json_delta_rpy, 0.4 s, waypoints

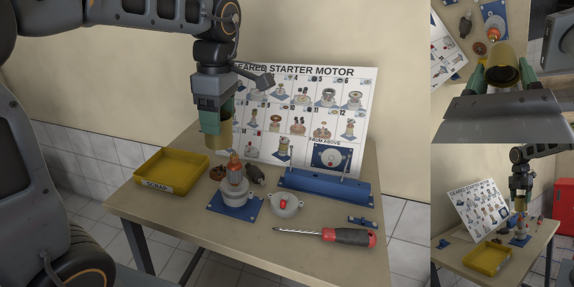R 386 -119 239, 0 1 -100, -100 7 0, 60. Base. Camera -63 -289 471, 80 32 -51, 34 -94 -6

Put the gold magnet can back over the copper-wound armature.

{"arm": {"position": {"x": 15.0, "y": -28.9, "z": -14.1}, "rotation": {"roll": -0.8, "pitch": 0.0, "yaw": -0.4}, "grip": 0.53}}
